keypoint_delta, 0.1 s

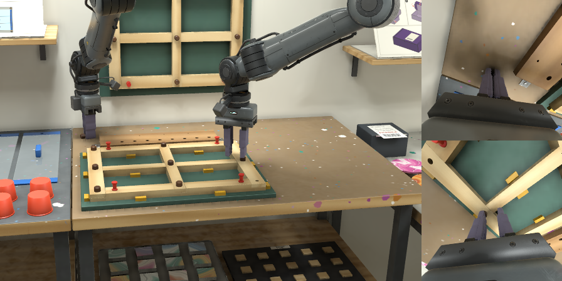R 72 556 1497, 2 100 -1, -95 2 31, 27. L -340 596 1731, 0 100 -1, 46 -1 -89, 7. Base. Camera 608, 1 33 94, 100 -2 0

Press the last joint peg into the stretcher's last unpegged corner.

R502500499492501503501499500 L499486499497500506504500495
